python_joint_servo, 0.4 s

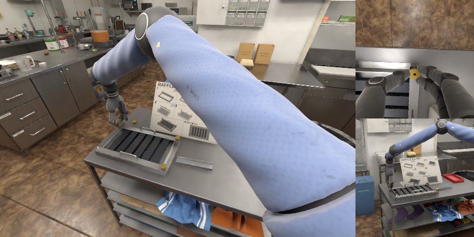R joints 113 -18 -147 56 -39 50 -154, 936 213 68, 0 0 -100, 88 -48 0, 13, tips 0 -22 176, 15 15 178, -15 13 177. Torso joints 652. Head -9 35. Camera 145 -14 634, 80 -12 -58, -15 -99 0
arm.servo_j([1.966, -0.320, -2.570, 0.986, -0.676, 0.871, -2.681])
arm.gripper.move(0.013)
arm.move_thumb(0.000, -0.022, 0.176)
arm.move_index(0.015, 0.015, 0.178)
arm.move_middle(-0.015, 0.013, 0.177)
torso.move(0.652)
head.move(-0.154, 0.617)

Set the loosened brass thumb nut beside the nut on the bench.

arm.servo_j([1.974, -0.319, -2.566, 0.986, -0.682, 0.878, -2.694])
arm.gripper.move(0.000)
arm.move_thumb(0.000, -0.012, 0.173)
arm.move_index(0.015, 0.005, 0.175)
arm.move_middle(-0.015, 0.005, 0.175)
